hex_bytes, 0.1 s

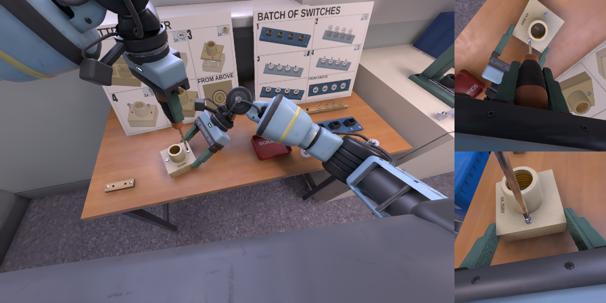R -113 399 256, -71 57 -40, -49 0 87, 86. L -120 239 256, 1 100 0, -74 1 67, 29. Camera 426, 0 84 54, 100 0 0

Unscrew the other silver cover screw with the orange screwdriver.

8008008008008008004C27FF801825800800800FF5
